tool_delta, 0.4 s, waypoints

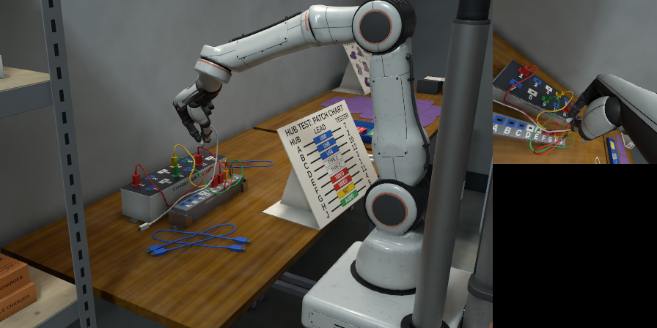R -125 467 1437, 20 93 31, -67 -11 73, 0, tips 12 53 175, 25 74 177, 9 64 89, -14 61 80, -31 59 72. Base. Camera 1560, 0 36 93, 100 -1 0

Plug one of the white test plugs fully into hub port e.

R519489590492474500500t506515496i502487495m500500501r500500500l501500501 B500500500
